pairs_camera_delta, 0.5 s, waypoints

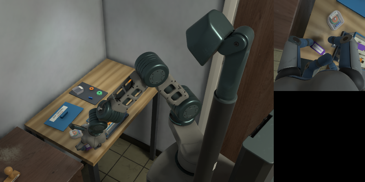R -207 241 1275, -23 51 83, 80 -38 46, 63, tips 0 -39 157, 49 0 157, 0 43 159, 24 0 99. Base. Camera 1827, 0 -76 -65

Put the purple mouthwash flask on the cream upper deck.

position x=+12 y=-97 z=-2 rotation rx=-2.5 ry=-11.0 rz=-0.6 grip=-15 thumb thumb_x=+0 thumb_y=+7 thumb_z=-2 index index_x=-1 index_y=+0 index_z=-1 middle middle_x=+0 middle_y=-10 middle_z=-2 ring ring_x=+0 ring_y=+0 ring_z=+0 | base forward=+0 left=+0 turn_left=+0.0
